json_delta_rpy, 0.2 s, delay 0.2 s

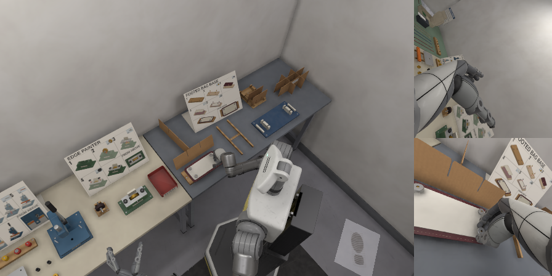R 394 -302 46, 0 0 -100, 69 -73 0, 15, tips 16 34 135, 26 64 136, 6 66 135, -11 46 60. L 508 452 488, 57 -81 17, -82 -57 2, 104, tips 9 10 133, 25 -112 135, 7 -113 135, -11 -113 131. Base. Camera 146 596 1735, 19 -51 -84, -91 -41 4

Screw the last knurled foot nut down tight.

{"right": {"position": {"x": -0.4, "y": -0.1, "z": -0.2}, "rotation": {"roll": 0.1, "pitch": 0.1, "yaw": 23.6}, "grip": 0.21, "thumb": {"thumb_x": -0.2, "thumb_y": -3.3, "thumb_z": 0.0}, "index": {"index_x": 0.2, "index_y": 4.5, "index_z": 0.2}, "middle": {"middle_x": 0.0, "middle_y": 4.4, "middle_z": 0.2}}, "left": {"position": {"x": -0.6, "y": -1.1, "z": 0.7}}}
